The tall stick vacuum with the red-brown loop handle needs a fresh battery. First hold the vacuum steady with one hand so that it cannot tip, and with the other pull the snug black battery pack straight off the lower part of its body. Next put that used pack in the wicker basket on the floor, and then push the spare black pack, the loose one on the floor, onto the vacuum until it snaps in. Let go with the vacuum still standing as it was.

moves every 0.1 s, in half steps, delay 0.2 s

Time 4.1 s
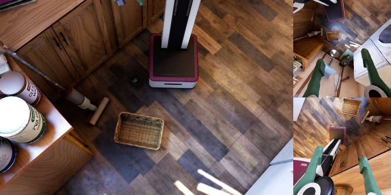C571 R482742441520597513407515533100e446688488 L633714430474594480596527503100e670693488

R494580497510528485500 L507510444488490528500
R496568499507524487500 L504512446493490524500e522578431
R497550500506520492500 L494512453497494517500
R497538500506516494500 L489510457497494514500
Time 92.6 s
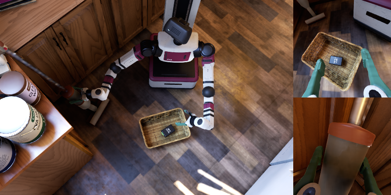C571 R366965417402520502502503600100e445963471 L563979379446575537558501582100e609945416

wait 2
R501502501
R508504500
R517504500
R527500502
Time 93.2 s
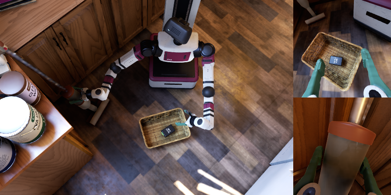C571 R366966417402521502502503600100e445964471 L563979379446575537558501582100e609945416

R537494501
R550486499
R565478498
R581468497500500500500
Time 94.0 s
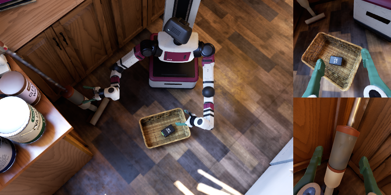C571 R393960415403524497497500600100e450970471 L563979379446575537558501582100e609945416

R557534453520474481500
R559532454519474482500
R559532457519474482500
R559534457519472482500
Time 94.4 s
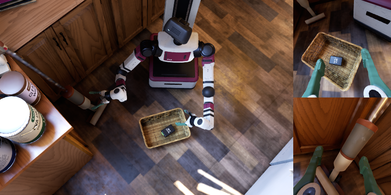C571 R406967404409539484477486596100e457975466 L563979379446575537558501582100e609945416

R559534457519472482500
R560532459519472482500
R562532460519472482500
R563532461517472483500
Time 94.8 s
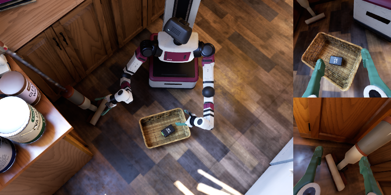C571 R419975395421554472455477586100e465979460 L563979379446575537558501582100e609945416

R564530463517472483500
R563532464517472483500
R563532464519472485500
R564530466519472485500
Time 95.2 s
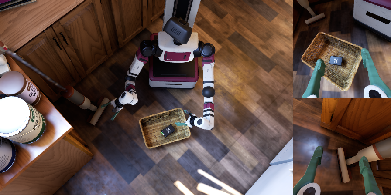C571 R433982386435568465434473571100e473980455 L563979379446575537558501582100e609945416

R567530469517472483500
R566530470517470483500
R566530470519470485500
R567530471517470486500
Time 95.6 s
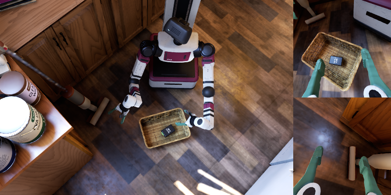C571 R448989379452579463418473550100e480980449 L563979379446575537558501582100e609945416

R567528474516470485500
R568528476516470485500
R568528476516470485465
R568528479517470486500
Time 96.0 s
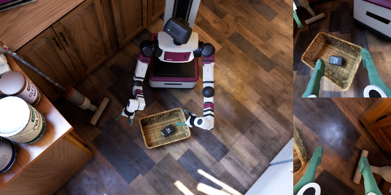C571 R463996373469589465406478526100e487978444 L563979379446575537558501582100e609945416

R568528481517470486500
R568528481516470485500
R567530483514470486500
R567532486514470486500
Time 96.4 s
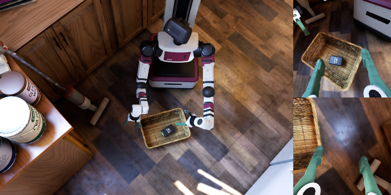C571 R478999368487595473401487501094e493975438 L563979379446575537558501582100e609945416

R562532490514470486500
R552530494510474487500
R538524496507482490500
R521512499504490496500
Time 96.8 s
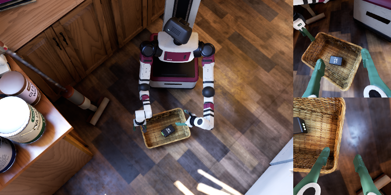C571 R492999366502598482402498478065e498972434 L563979379446575537558501582100e609945416

hold
hold
R499500499
hold
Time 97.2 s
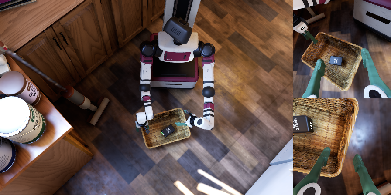C571 R495999365504599484404500474065e499971434 L563979379446575537558501582100e609945416

hold
R500518497
R500536494
R502542493
R502540493
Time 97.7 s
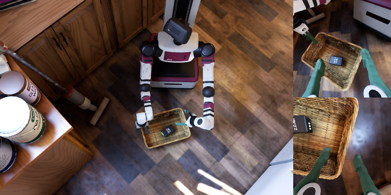C571 R495999365504599484404500474065e499971434 L563979379446575537558501582100e609945416

R503534494
R503526497
R500518497
R500512497
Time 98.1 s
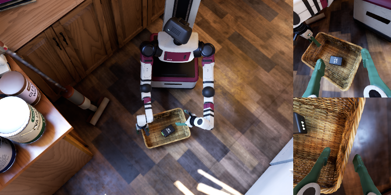C571 R495999363504599484404500474065e501971433 L563979379446575537558501582100e609945416

R501506499
hold
hold
R500500500500500500460
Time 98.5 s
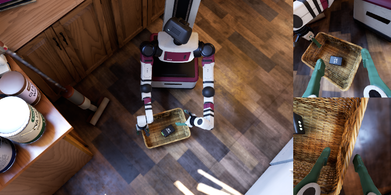C571 R495999363504599484404500474065e501970433 L563979379446575537558501582100e609945416

R500500500500500500460
R500498500500500500460
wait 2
R500500500500500500460
R500500500500500500460
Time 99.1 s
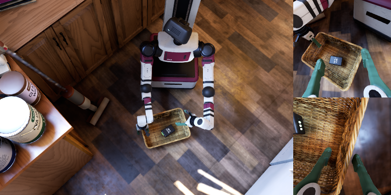C571 R495999363504599484404500474051e501970433 L563979379446575537558501582100e609945416

R500500500500500500460
R500500500500500500466
hold
hold
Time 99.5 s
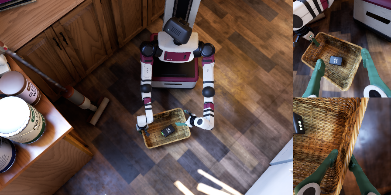C571 R495999363504599484404500474016e501970433 L563979379446575537558501582100e609945416

hold
hold
hold
hold
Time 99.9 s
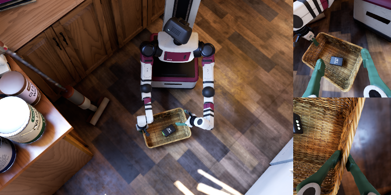C571 R495999363504599484403500474007e501970433 L563979379446575537558501582100e609945416

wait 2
R486494503500504500500
R472492508500508500500
R453494512500512500500
R442496515500516500500
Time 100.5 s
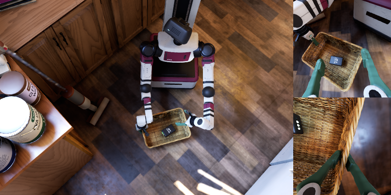C571 R493999364504599484403500477007e499971434 L563979379446575537558501582100e609945416

R437496516499518501500 L500498500
R437496516499518501500
R439498517500516500500
R440496516501516501500
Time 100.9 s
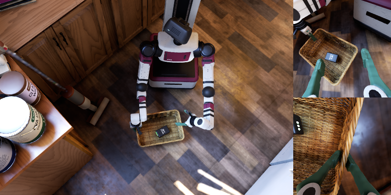C571 R480999368502599483401500489007e491973437 L563979379446575537558501582100e609945416

R440498516501518501500
R439496517501518501500
R439498517501518501500
R440498516501516501500
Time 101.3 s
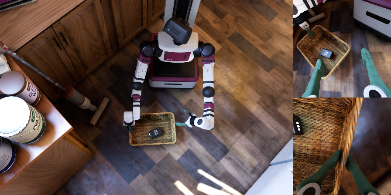C571 R466999371500599483400500501007e483973440 L563979379446575537558501582100e609945416

R439496517501518501500
R442496517501518501500
R452500513501514501500
R466502511501510501500
